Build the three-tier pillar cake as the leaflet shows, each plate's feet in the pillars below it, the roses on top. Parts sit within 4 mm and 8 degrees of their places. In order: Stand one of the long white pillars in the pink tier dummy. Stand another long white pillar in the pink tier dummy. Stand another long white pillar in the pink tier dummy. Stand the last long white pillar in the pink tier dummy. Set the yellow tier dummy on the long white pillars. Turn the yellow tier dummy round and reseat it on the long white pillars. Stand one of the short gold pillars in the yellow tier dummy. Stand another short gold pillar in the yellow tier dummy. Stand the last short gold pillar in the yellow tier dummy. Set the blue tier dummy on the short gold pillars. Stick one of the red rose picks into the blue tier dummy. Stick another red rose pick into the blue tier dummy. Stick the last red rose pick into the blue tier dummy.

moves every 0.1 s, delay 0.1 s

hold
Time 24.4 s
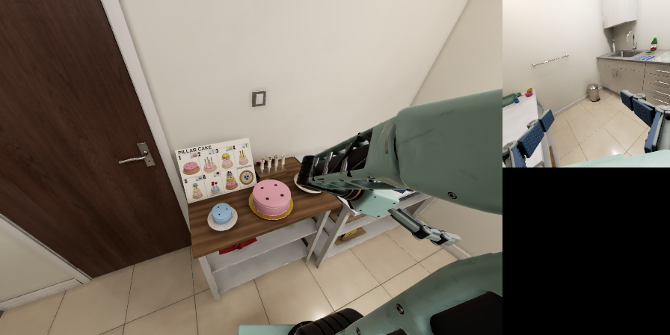C538 R600581311595529488489495401138e537506251

hold
hold
Re506500500
hold
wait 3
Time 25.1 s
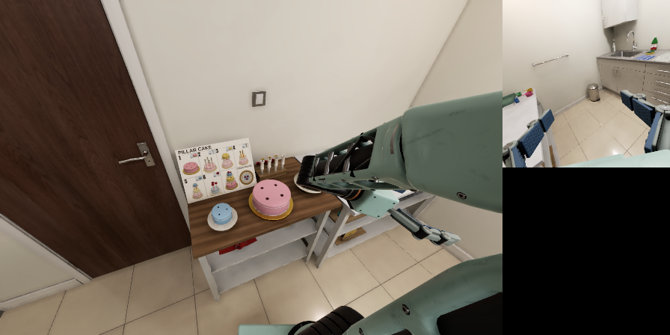C538 R600581312595529488489495401138e538506251

hold
B501499500
B502496500
B503492500
B504489500
B505486499
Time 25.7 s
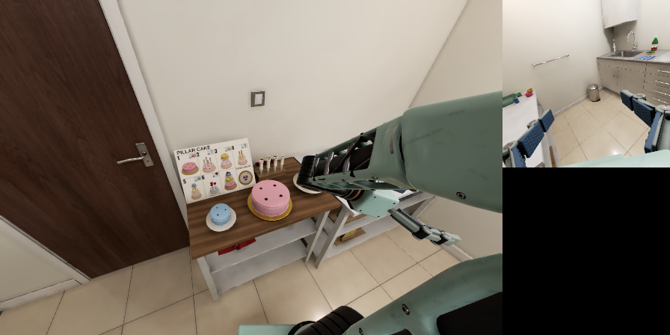C538 R600581312595529488489495401138e538506251

B506484499
B507481500
B508478500
B510475499
B511473499
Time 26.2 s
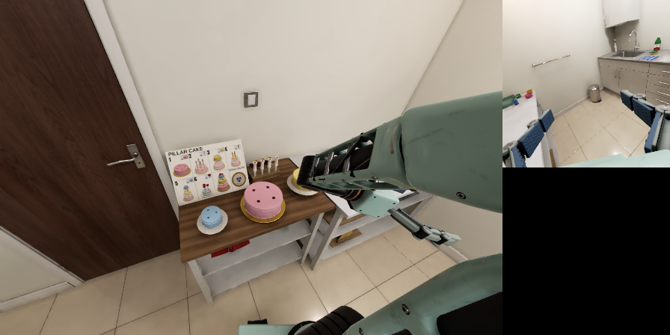C538 R600581312595529488489495401138e537506251

B511471499
B512469499
B513467499
B513466499
B514464499
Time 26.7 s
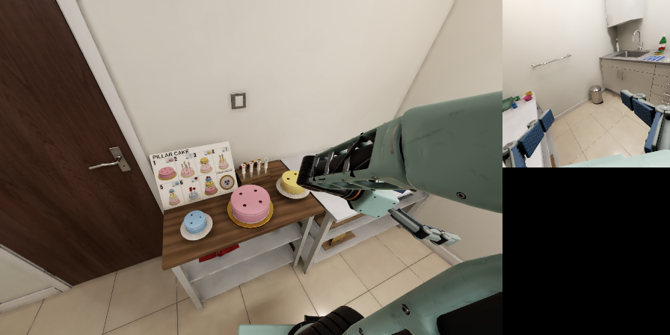C538 R600581311595529488489495401138e537506250

B514463499
B514462499
B515462499
B515462499
B515462499
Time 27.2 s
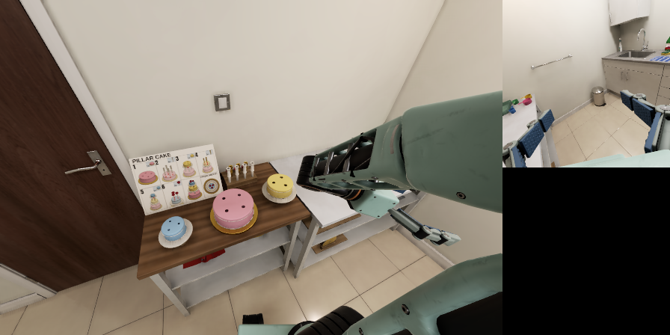C538 R600581312595529488489495401138e536506250

B515461499
B515461499
B514462499
B514464499
B514465499
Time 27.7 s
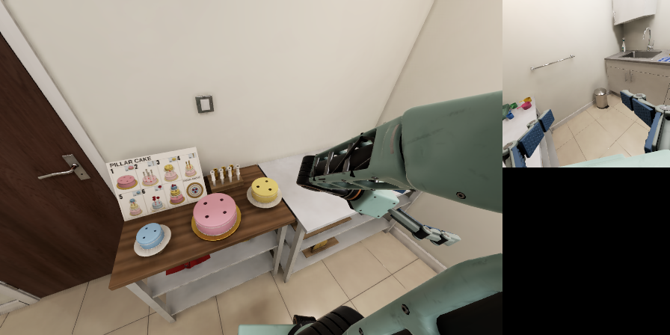C538 R600581312595529488489495401138e536506250

B513467499
B512468499
B511470499
B511471500
B510474500
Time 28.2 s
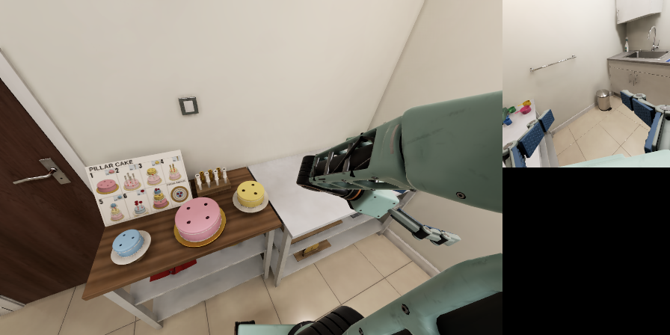C538 R600581312595529488489495401138e537506251

B509477499
B508480499
B507482500
B506485500
B505488499
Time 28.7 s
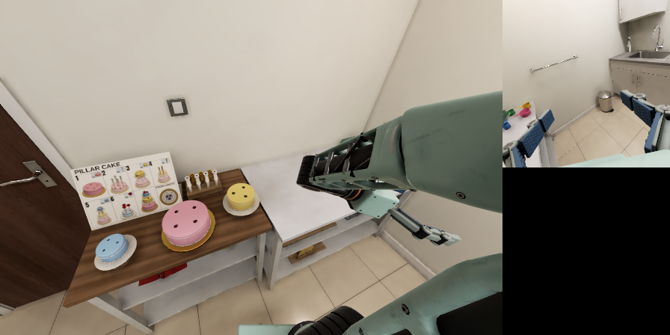C538 R600581312595529488489495401138e537506251

B504491499
B502494500
hold
hold
hold
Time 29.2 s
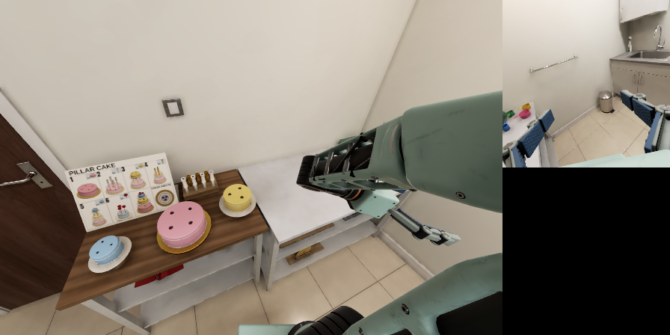C538 R600581312595529488489495401138e538506251

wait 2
R500501500
R500506500e500506500
R500514500e500514499
R500521500e500520501
R500525500e499521503
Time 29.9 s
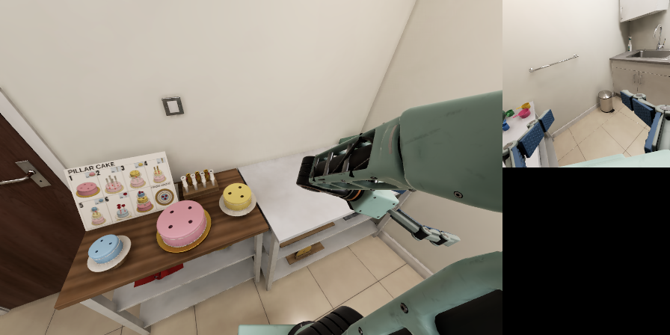C538 R600582312595529488489495401138e538506251

R500525500e499521503
R500522500e499520501
R500520500e500520500
R500519500e501520499
R500514500e502520495
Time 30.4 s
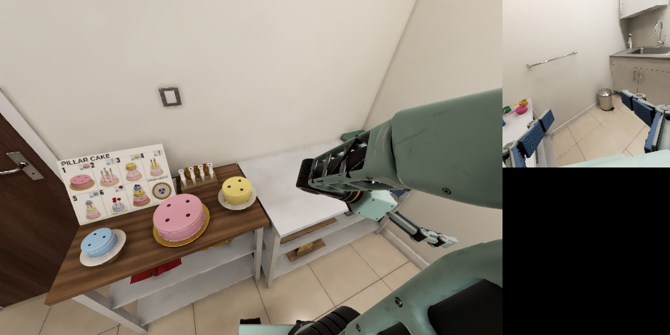C538 R600583311595529488489495401138e538506253

Re502514494
R500501500
hold
hold
hold
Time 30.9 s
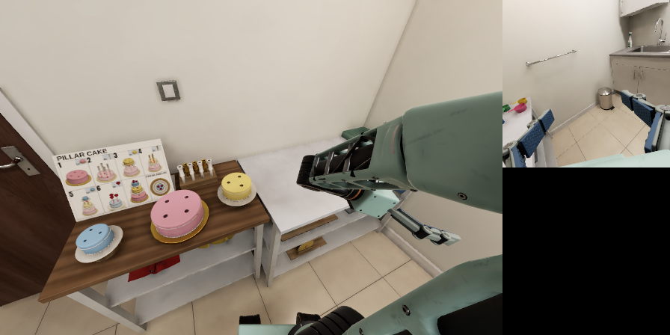C538 R600581312595529488489495401138e538506251

R495504506503501501460
R489509513506501503460
R481515521510502505460
R475520528514502506460
R470523532515503507460
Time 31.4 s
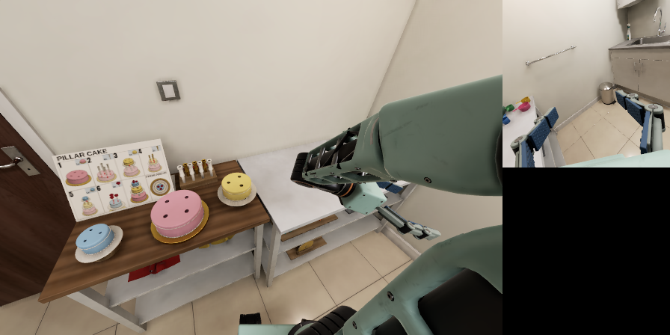C538 R596585317593534489487504401118e536506256

R467525533516503508460
R466525533517503509460
R465524531517503509460
R464523530517503509500
R462522530517503509500
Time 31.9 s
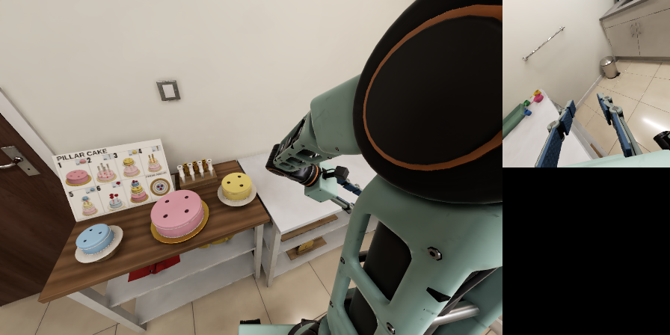C538 R578598334587550496478531408046e528508270

R461521530516503510500
R461520529516503510500
R461517529517503510500
R459515529517503510500
R459512528516503510500
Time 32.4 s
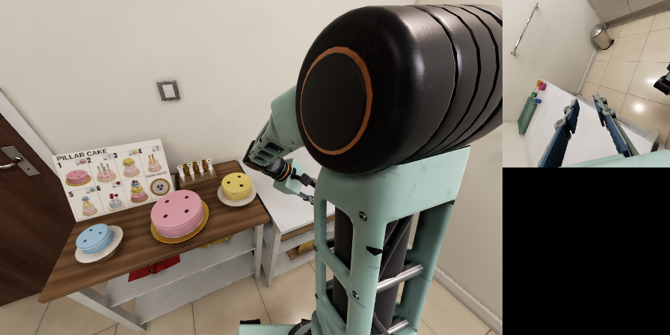C538 R556609350577563509465553423035e521510278

R458511528516502510500
R457509529516501511500
R457507529515501511500
R455504531516500512500
R454503531515499512500
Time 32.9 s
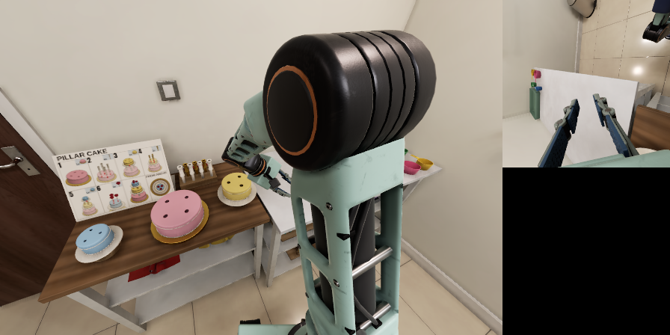C538 R532615366564572526450565443035e516513283

R454502530514499513500
R454501530514499513500
R453500531513498514500
R452500531512497515500
R453501530511496515500
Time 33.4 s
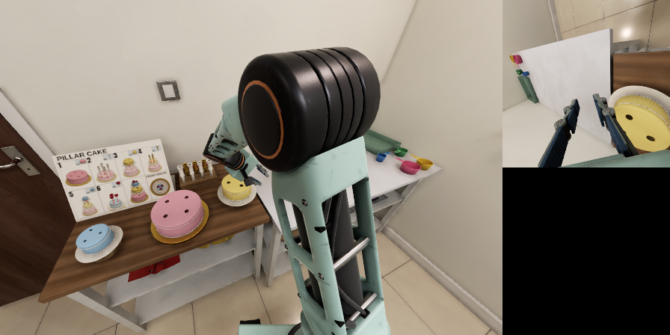C538 R506616383546576546434564460035e511515286

R453500529509496515500
R453500529508496517500
R453501530508495518500
R454501530507495518500
R456502530506496518500
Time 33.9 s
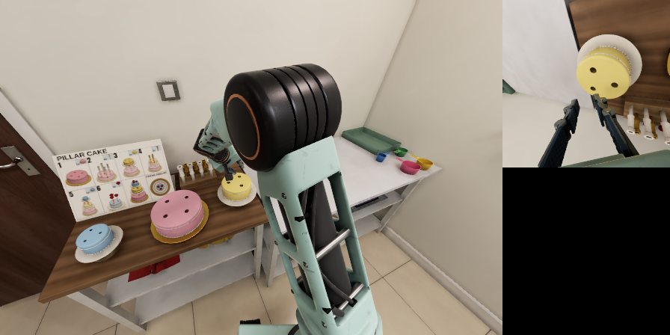C538 R479616399518577561419547465035e506519291

R459504530505496518500
R461504529504496518500
R466506529503496519500
R470508529502497518500
R477509526501498516500
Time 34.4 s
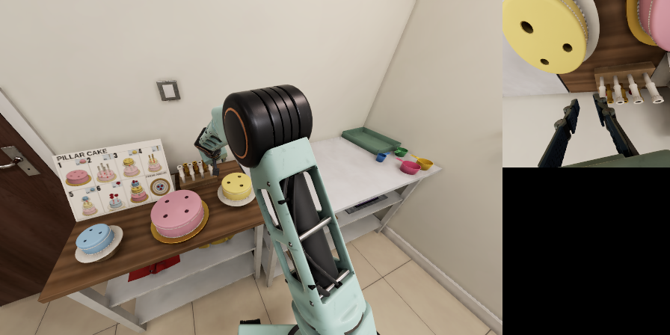C538 R456618415488574567410520462035e504525302

R483508521501498513500
R490506516501499510500
R495505510500499506500
R498502504500499503500
hold
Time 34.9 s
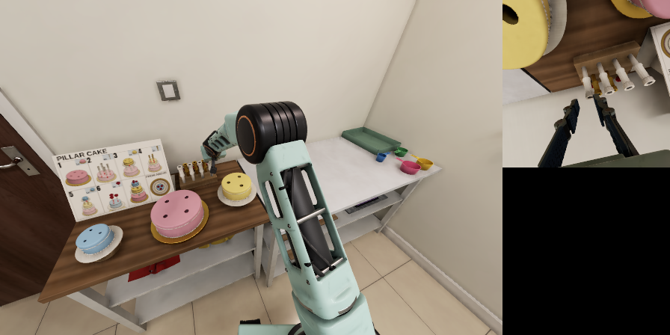C538 R447622425471569567408501460035e508532312

hold
hold
R495505503
R490510507500500499500
R488514511
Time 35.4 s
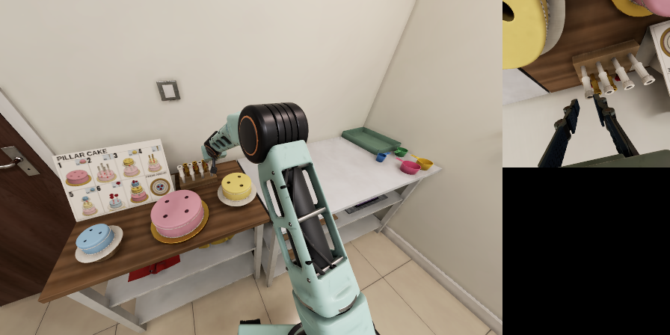C538 R446623426470568567409500460035e507533313

R490514513
R494511510
R497507506
R499502502
hold
